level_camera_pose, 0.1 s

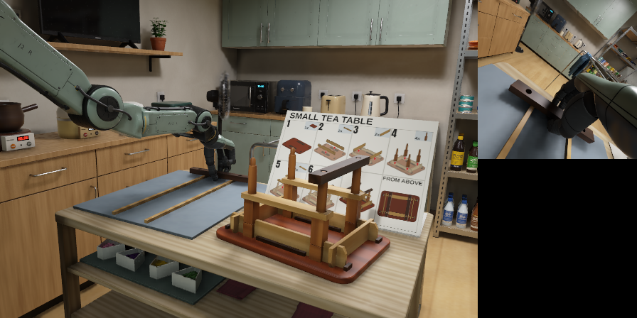R -61 349 1318, 8 99 15, 47 -17 87, 34, tips 20 30 149, 31 83 150, 9 83 150, -13 48 80. Base. Camera 381, 0 22 98, 100 -2 0
R485587580508599515547483587034t500500500i500500500m500500500r500500500 B500500500

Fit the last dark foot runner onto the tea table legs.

R485587580508599515547483587024t500505500i500494500m500493500
